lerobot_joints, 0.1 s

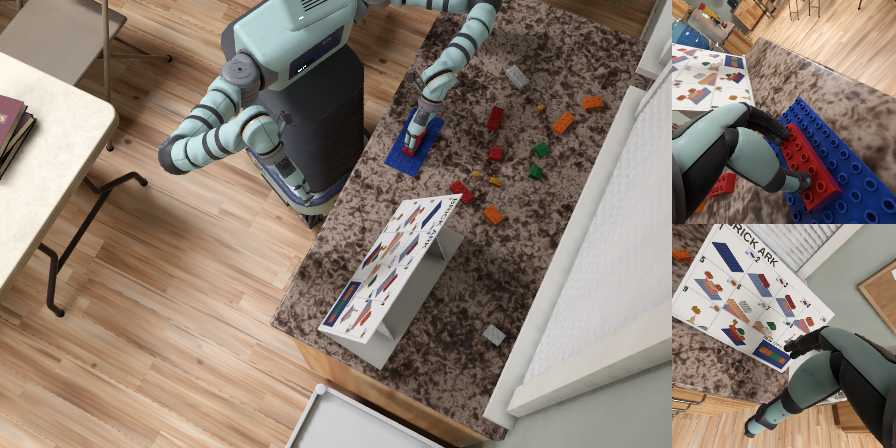R joints 107 90 -43 103 138 -126 85, 475 -315 291, 0 0 -100, 100 0 0, 81, tips 13 -10 103, 18 89 104, 3 90 105. L joints 88 64 -59 118 109 -70 27, 473 69 38, 1 0 -100, -40 92 0, 46, tips 13 -10 104, 18 -69 105, 3 -68 105. Torso joints 166. Base. Camera 1076 -580 1870, -28 17 -95, 62 78 -5
{"right_j1.pos": 107.1, "right_j2.pos": 90.0, "right_j3.pos": -42.8, "right_j4.pos": 102.6, "right_j5.pos": 138.1, "right_j6.pos": -126.0, "right_j7.pos": 85.1, "right_grip.pos": 100, "right_thumb_x.pos": 12.6, "right_thumb_y.pos": -10.3, "right_thumb_z.pos": 103.3, "right_index_x.pos": 17.8, "right_index_y.pos": 89.0, "right_index_z.pos": 104.3, "right_middle_x.pos": 3.4, "right_middle_y.pos": 89.6, "right_middle_z.pos": 105.3, "left_j1.pos": 87.6, "left_j2.pos": 64.1, "left_j3.pos": -59.4, "left_j4.pos": 117.9, "left_j5.pos": 108.8, "left_j6.pos": -69.5, "left_j7.pos": 27.1, "left_grip.pos": 57, "left_thumb_x.pos": 13.0, "left_thumb_y.pos": -9.8, "left_thumb_z.pos": 104.5, "left_index_x.pos": 17.6, "left_index_y.pos": -68.5, "left_index_z.pos": 105.2, "left_middle_x.pos": 3.2, "left_middle_y.pos": -67.9, "left_middle_z.pos": 104.8, "t1.pos": 165.6, "forward.pos": 0.0, "left.pos": 0.0, "turn_left.pos": 0.0}

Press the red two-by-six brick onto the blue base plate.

{"right_j1.pos": 107.6, "right_j2.pos": 90.2, "right_j3.pos": -42.9, "right_j4.pos": 102.7, "right_j5.pos": 138.5, "right_j6.pos": -126.3, "right_j7.pos": 85.3, "right_grip.pos": 100, "right_thumb_x.pos": 12.6, "right_thumb_y.pos": -10.3, "right_thumb_z.pos": 103.3, "right_index_x.pos": 17.8, "right_index_y.pos": 89.0, "right_index_z.pos": 104.3, "right_middle_x.pos": 3.4, "right_middle_y.pos": 89.6, "right_middle_z.pos": 105.3, "left_j1.pos": 89.7, "left_j2.pos": 64.7, "left_j3.pos": -58.9, "left_j4.pos": 117.8, "left_j5.pos": 111.6, "left_j6.pos": -71.1, "left_j7.pos": 27.7, "left_grip.pos": 57, "left_thumb_x.pos": 12.8, "left_thumb_y.pos": -10.2, "left_thumb_z.pos": 104.7, "left_index_x.pos": 17.5, "left_index_y.pos": -69.0, "left_index_z.pos": 105.3, "left_middle_x.pos": 3.3, "left_middle_y.pos": -68.9, "left_middle_z.pos": 106.1, "t1.pos": 165.3, "forward.pos": 0.0, "left.pos": 0.1, "turn_left.pos": 0.0}
